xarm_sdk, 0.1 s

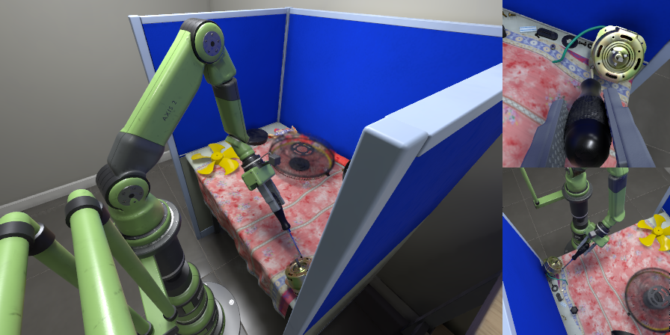R 334 -130 156, 12 -77 -63, -82 -43 37, 31. Camera 47 -410 646, 42 63 -65, 83 -56 0
arm.set_servo_cartesian([333.7, -130.1, 155.5, 149.4, -43.3, -40.6])
arm.set_gripper_position(254)

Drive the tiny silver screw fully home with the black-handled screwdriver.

arm.set_servo_cartesian([335.9, -128.5, 152.9, 136.8, -25.5, -13.6])
arm.set_gripper_position(180)
